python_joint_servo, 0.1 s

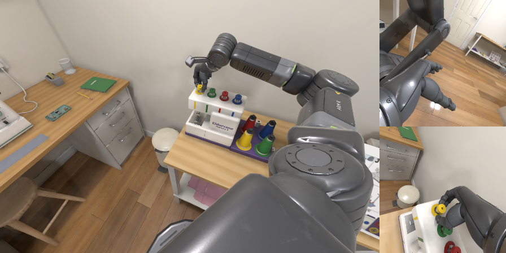R joints 61 76 -53 106 60 -73 45, 479 -434 1024, -1 0 -100, 96 -27 -1, 30, tips 15 24 124, 23 69 125, 5 70 125, -10 42 57, -22 40 53. L joints -2 18 -26 32 41 -94 -106, -83 334 539, -77 44 -47, 51 86 -3, 96, tips 15 12 123, 21 -106 124, 4 -106 125, -13 -107 122, -28 -104 102. Torso joints 330. Base. Head -37 49. Camera 59 -49 1418, 51 -40 -76, -61 -80 1
right.servo_j([1.066, 1.327, -0.929, 1.847, 1.047, -1.269, 0.780])
right.gripper.move(0.030)
right.move_thumb(0.015, 0.024, 0.124)
right.move_index(0.023, 0.069, 0.125)
right.move_middle(0.005, 0.070, 0.125)
right.move_ring(-0.010, 0.042, 0.057)
right.move_little(-0.022, 0.040, 0.053)
left.servo_j([-0.042, 0.311, -0.460, 0.560, 0.716, -1.643, -1.857])
left.gripper.move(0.096)
left.move_thumb(0.015, 0.012, 0.123)
left.move_index(0.021, -0.106, 0.124)
left.move_middle(0.004, -0.106, 0.125)
left.move_ring(-0.013, -0.107, 0.122)
left.move_little(-0.028, -0.104, 0.102)
torso.move(0.330)
base.move(0.000, 0.000, 0.000)
head.move(-0.650, 0.851)

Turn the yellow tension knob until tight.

right.servo_j([1.037, 1.369, -0.900, 1.730, 1.385, -1.079, 0.169])
right.gripper.move(0.031)
right.move_index(0.024, 0.070, 0.125)
right.move_middle(0.006, 0.070, 0.125)
right.move_ring(-0.010, 0.041, 0.061)
right.move_little(-0.021, 0.039, 0.058)
